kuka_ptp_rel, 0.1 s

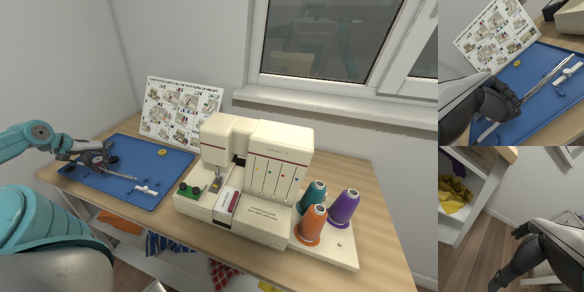R joints -23 38 1 114 20 -43 20, 341 -361 678, 0 0 -100, 100 0 0, 96, tips 15 -12 123, 21 106 124, 4 106 125. L joints 110 130 -107 93 97 -47 -20, 217 685 889, 0 -5 -100, -93 -36 1, 5, tips 16 -35 124, 24 -56 125, 6 -56 126. Torso joints 272. Base. Head 43 37. Camera 146 59 1341, 59 54 -60, 68 -74 0

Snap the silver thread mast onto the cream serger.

L: PTP_REL {A1 -1.75, A2 -0.58, A3 4.63, A4 -0.22, A5 1.75, A6 -3.84, A7 1.69}
L: GRIP(0.0)
